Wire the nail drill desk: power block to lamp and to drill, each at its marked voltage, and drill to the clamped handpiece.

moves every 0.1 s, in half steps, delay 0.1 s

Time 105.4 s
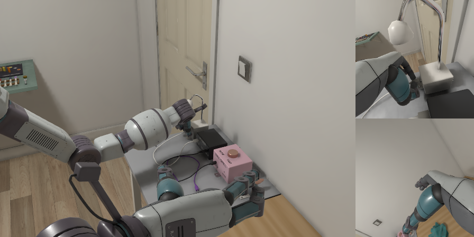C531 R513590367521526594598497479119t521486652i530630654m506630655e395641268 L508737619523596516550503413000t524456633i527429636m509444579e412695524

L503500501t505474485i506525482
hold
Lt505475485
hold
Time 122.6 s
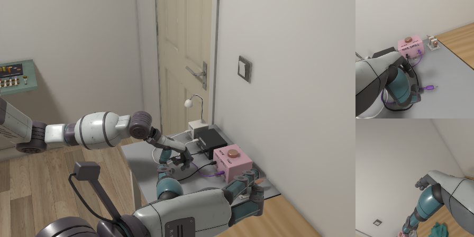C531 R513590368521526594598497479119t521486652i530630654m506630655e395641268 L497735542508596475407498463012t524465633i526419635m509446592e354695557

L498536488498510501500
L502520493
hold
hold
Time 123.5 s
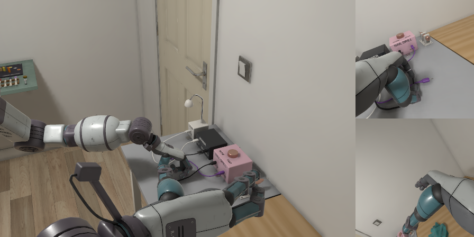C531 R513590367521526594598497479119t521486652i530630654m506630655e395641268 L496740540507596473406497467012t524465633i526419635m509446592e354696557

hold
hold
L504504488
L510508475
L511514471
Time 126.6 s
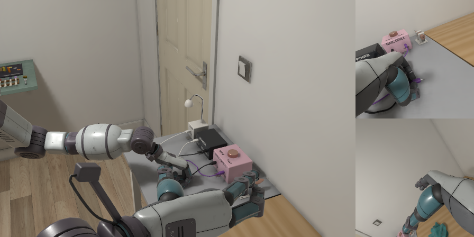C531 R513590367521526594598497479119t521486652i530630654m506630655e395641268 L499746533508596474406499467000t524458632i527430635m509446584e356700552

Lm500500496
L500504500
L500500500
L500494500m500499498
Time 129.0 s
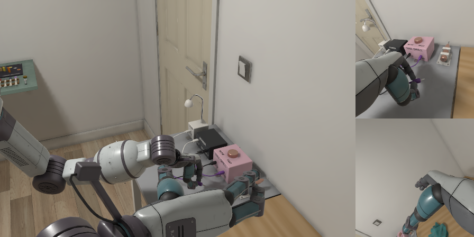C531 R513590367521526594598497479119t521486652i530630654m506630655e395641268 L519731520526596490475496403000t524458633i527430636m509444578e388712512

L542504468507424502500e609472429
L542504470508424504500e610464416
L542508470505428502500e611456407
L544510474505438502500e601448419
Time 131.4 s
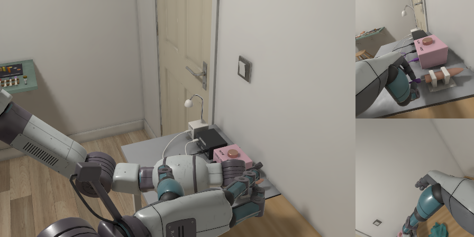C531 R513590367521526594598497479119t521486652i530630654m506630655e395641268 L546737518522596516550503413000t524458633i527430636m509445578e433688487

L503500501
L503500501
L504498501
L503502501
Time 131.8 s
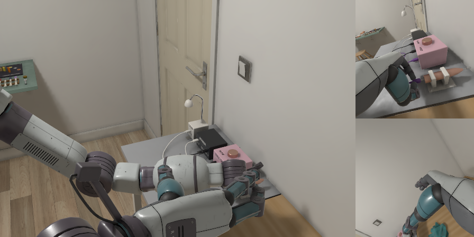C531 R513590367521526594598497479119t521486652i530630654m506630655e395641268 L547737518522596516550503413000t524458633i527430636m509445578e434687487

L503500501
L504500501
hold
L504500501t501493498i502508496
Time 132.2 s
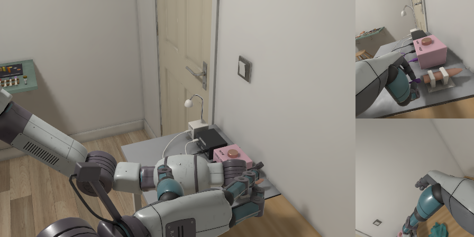C531 R513590367521526594598497479119t521486652i530630654m506630655e395641268 L547737519522596516550503413000t524458633i527430636m509445578e434686487

Lt501492497i502509495
L503500501t501491496i502510494
Lt501490495i502511493
Lt501488495i502513493
Lt502485493i503516491m500500501
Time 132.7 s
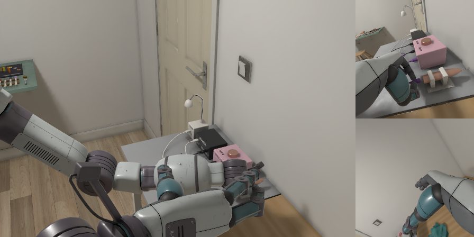C531 R513590367521526594598497479119t521486652i530630654m506630655e395641268 L547737519522596516550503413000t524458633i527430636m509445578e435686487

L504502501500498500500t503477488i505522485
L508502499500496500500t504475486i506525483
L511500500500496500500t504474486i504526482
L509500501500496500500m500500499
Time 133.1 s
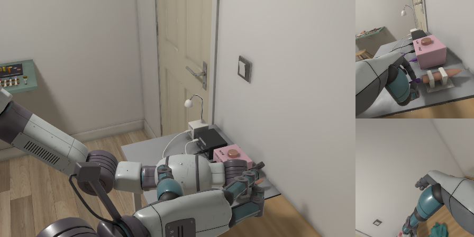C531 R513590367521526594598497479119t521486652i530630654m506630655e395641268 L548737519522596516551503414000t523457633i527430637m509444579e436684486

L509502501498496501500
L509502501498496501500
L511502502500496500500
L511502502500496500500
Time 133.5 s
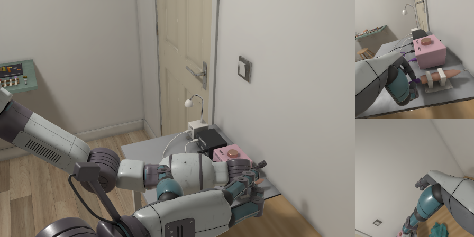C531 R513590367521526594598497479119t521486652i530630654m506630655e395641268 L549737519522596516554502416000t522456633i527429637m509445578e439682486

L513502502501496502500
L513502502501496502500
L513502502500496500500
L516502503
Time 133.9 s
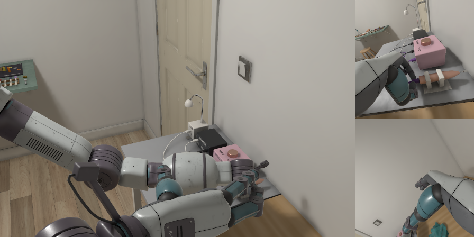C531 R512590367521526594598497479119t521486652i530630654m506630655e395641268 L550737519521596518556503417000t521456633i527429637m509445578e441679485

L516504503
L518504504
hold
hold
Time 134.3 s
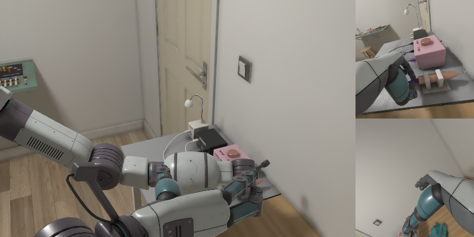C531 R512590367521526594598497479119t521486652i530630654m506630655e395641268 L551737519521596518557503418000t519454632i527429637m509445578e442678485

hold
L506500500t505488494i503515492
L501498497t501500500i500501500
L501498497t500501500i499500500
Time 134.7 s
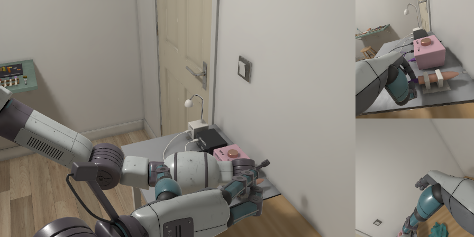C531 R512590367521526594598497479119t521486652i530630654m506630655e395641268 L551737519521596518557502418000t519455632i528429637m509445578e441679485

Li499499500
L501500497t500501499i500500499
L499500496i500500499
L487488492500500500500t500505500i499496499m500500501
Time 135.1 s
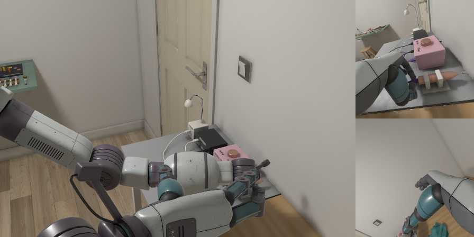C531 R513590367521526594598497479119t521486652i530630654m506630655e395641268 L551737519521596518557503418001t519456632i527426638m509445578e441679485

L472474487501500497500t503509501i499491498m500501507
L453460481504500494500t504512502i499488497m500502509
L438448475505500490500t504512502i499489498m500502509e434568507
L426438471508500482500t503512501i499491499m499500507
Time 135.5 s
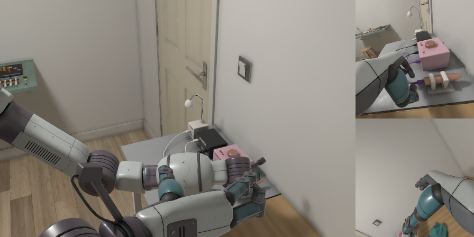C531 R513590367521526594598497479119t521486652i530630654m506630655e395641268 L544730516524595519557502418015t522466633i526416635m509446586e431690485

L419434470513500476500t500511505i498492502m499499505
L416434466516500473500t497511511i497491508m500499504
L418434466515498471500t497508511i498492510
L425440469514498474500t499503505e428544507
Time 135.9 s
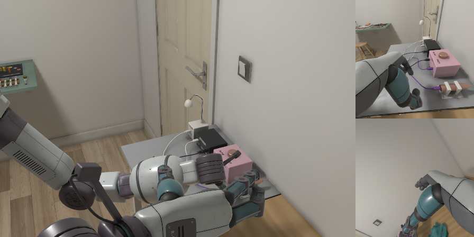C531 R513590367521526594598497479119t521486652i530630654m506630655e395641268 L528716510541587527556499417035t521480641i523404640m508446592e412705486

L436450474513498478500
L453462481509500484500
L466474487507500489500t501500499
L483486493
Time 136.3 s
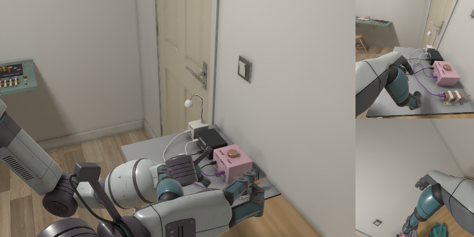C531 R513590367521526594598497479119t521486652i530630654m506630655e395641268 L516706505554578533556496417037t521482644i523401645m509446593e402710487

hold
hold
hold
hold
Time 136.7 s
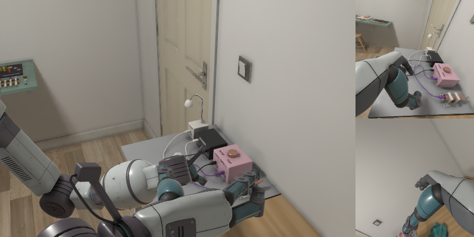C531 R513590367521526594598497479119t521486652i530630654m506630655e395641268 L515705505554577534556497418038t522482643i523401645m509446593e401711487

hold
L498498501
hold
hold
hold
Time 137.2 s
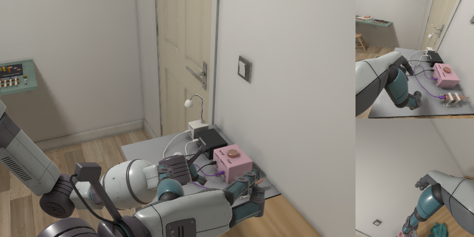C531 R513590367521526594598497479119t521486652i530630654m506630655e395641268 L515704505554577534557497418038t522482643i523401645m509446593e401711487

hold
hold
hold
hold
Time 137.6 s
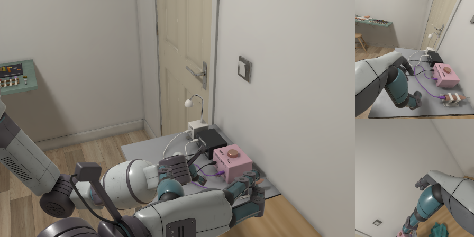C531 R513590367521526594598497479119t521486652i530630654m506630655e395641268 L515704505554577534557497418038t522482643i523401645m509446593e401711487

hold
hold
hold
hold
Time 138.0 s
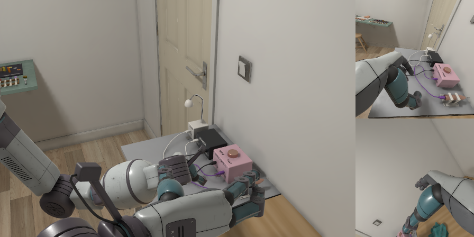C531 R513590367521526594598497479119t521486652i530630654m506630655e395641268 L515704505554577534557497418038t522482643i523401645m509446593e401711487

done
